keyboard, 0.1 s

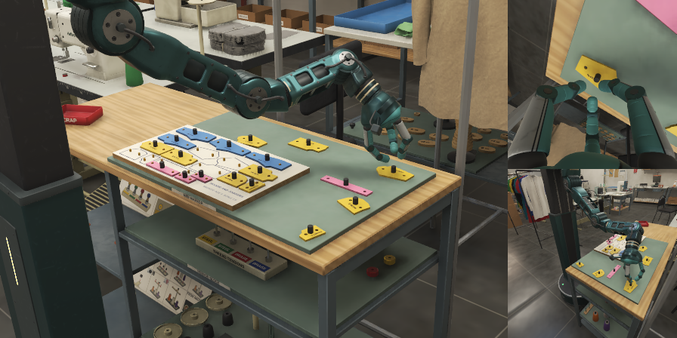R 296 656 1471, 31 95 8, -68 16 71, 24, tips 0 -20 152, 18 10 153, -17 10 153. Base. Camera 725, -2 42 91, 100 5 0

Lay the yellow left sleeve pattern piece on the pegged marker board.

> f3 s1 x1
